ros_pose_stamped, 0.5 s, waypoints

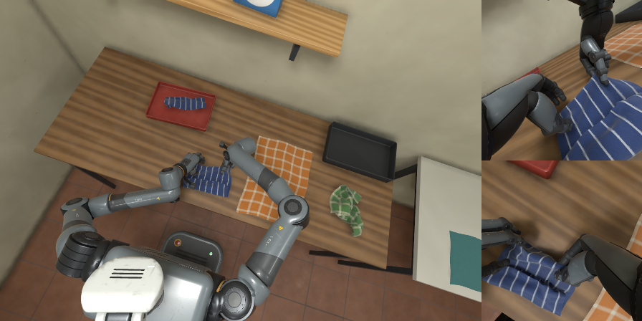R 534 -40 50, -71 22 -67, 69 8 -72, 0, tips 17 37 124, 24 50 125, 6 48 125, -14 42 56. L 510 71 54, 13 -22 -97, -99 4 -14, 41, tips 17 -18 123, 26 -75 125, 6 -75 125, -13 -41 67. Base. Camera 201 -104 1146, 35 0 -94, 30 -95 11
right_pose: {position: {x: 0.5340, y: -0.0404, z: 0.0498}, orientation: {x: -0.651, y: -0.640, z: 0.193, w: 0.360}}
right_gripper: {position: 0.0000}
right_thumb: {thumb_x: 0.0166, thumb_y: 0.0371, thumb_z: 0.1242}
right_index: {index_x: 0.0238, index_y: 0.0505, index_z: 0.1249}
right_middle: {middle_x: 0.0056, middle_y: 0.0476, middle_z: 0.1247}
right_ring: {ring_x: -0.0135, ring_y: 0.0425, ring_z: 0.0561}
left_pose: {position: {x: 0.5104, y: 0.0711, z: 0.0541}, orientation: {x: 0.682, y: -0.720, z: 0.127, w: 0.029}}
left_gripper: {position: 0.0405}
left_thumb: {thumb_x: 0.0165, thumb_y: -0.0181, thumb_z: 0.1233}
left_index: {index_x: 0.0261, index_y: -0.0749, index_z: 0.1249}
left_middle: {middle_x: 0.0056, middle_y: -0.0754, middle_z: 0.1249}
left_ring: {ring_x: -0.0131, ring_y: -0.0406, ring_z: 0.0669}
base: {forward: 0.0000, left: 0.0000, turn_left: 0.000}

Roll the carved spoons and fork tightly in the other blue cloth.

right_pose: {position: {x: 0.5340, y: -0.0404, z: 0.0500}, orientation: {x: -0.651, y: -0.640, z: 0.193, w: 0.360}}
right_thumb: {thumb_x: 0.0177, thumb_y: 0.0482, thumb_z: 0.1207}
right_index: {index_x: 0.0233, index_y: 0.0454, index_z: 0.1235}
right_middle: {middle_x: 0.0056, middle_y: 0.0441, middle_z: 0.1229}
right_ring: {ring_x: -0.0134, ring_y: 0.0423, ring_z: 0.0565}
left_pose: {position: {x: 0.5158, y: 0.0706, z: 0.0561}, orientation: {x: 0.687, y: -0.718, z: 0.090, w: 0.066}}
left_gripper: {position: 0.0400}
left_thumb: {thumb_x: 0.0165, thumb_y: -0.0188, thumb_z: 0.1237}
left_index: {index_x: 0.0260, index_y: -0.0750, index_z: 0.1248}
left_middle: {middle_x: 0.0056, middle_y: -0.0755, middle_z: 0.1249}
left_ring: {ring_x: -0.0133, ring_y: -0.0402, ring_z: 0.0662}
base: {forward: 0.0002, left: 0.0000, turn_left: 0.000}
